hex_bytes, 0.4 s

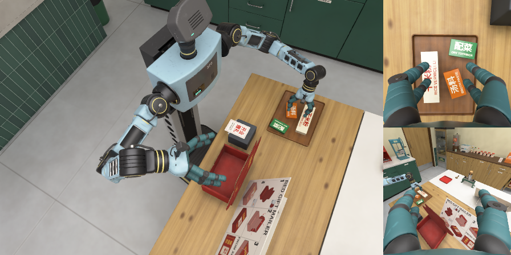R -15 683 275, 91 38 16, 18 -2 -98, 112, tips 19 -66 131, 19 66 131, -19 66 131, -19 -66 131. L 419 1186 728, -17 95 -27, -87 -1 49, 66, tips 19 42 131, 19 -40 131, -19 -40 131, -19 40 131. Base. Camera 2088, -10 87 48, 99 11 0

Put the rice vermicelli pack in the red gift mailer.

8038028048008008000008008008008008008008008008008008008006585E68258008008004DA800800800800800800800800800800800800800800800
